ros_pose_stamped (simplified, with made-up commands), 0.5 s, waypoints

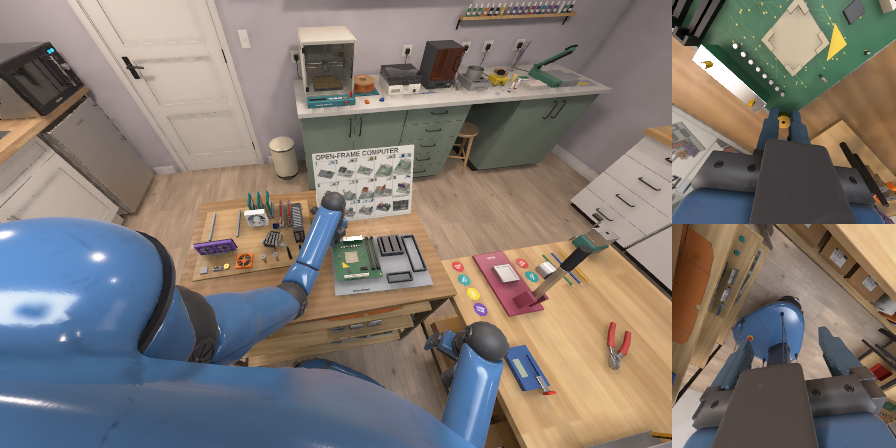R 300 -240 890, 0 0 -100, -26 -97 0, 94. L 560 200 894, 0 0 -100, -90 44 0, 18. Base. Head 20 52. Camera 102 26 1639, 58 21 -79, 34 -94 0
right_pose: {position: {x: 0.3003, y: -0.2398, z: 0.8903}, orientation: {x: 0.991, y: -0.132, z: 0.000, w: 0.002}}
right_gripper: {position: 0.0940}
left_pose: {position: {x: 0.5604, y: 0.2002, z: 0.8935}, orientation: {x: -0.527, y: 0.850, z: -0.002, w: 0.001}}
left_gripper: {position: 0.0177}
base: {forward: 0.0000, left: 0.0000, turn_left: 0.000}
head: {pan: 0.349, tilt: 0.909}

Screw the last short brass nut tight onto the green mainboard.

right_pose: {position: {x: 0.2998, y: -0.2396, z: 0.8905}, orientation: {x: 0.991, y: -0.132, z: 0.000, w: 0.002}}
left_pose: {position: {x: 0.5597, y: 0.2002, z: 0.8941}, orientation: {x: -0.527, y: 0.850, z: -0.002, w: 0.001}}
left_gripper: {position: 0.0298}
base: {forward: 0.0000, left: 0.0001, turn_left: 0.000}
head: {pan: 0.347, tilt: 0.909}
